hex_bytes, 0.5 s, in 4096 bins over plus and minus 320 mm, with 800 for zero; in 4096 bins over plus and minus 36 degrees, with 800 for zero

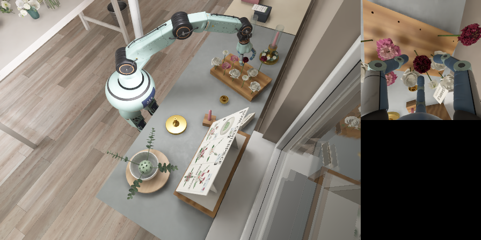R 339 1050 1032, 20 98 1, 50 -9 -86, 60, tips 0 -38 147, 33 19 147, -33 19 146. Base. Camera 1236, -6 87 50, 100 7 0

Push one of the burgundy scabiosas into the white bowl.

800800800800800800D0A8008507F87AF7D07F484F7D57F4800800800
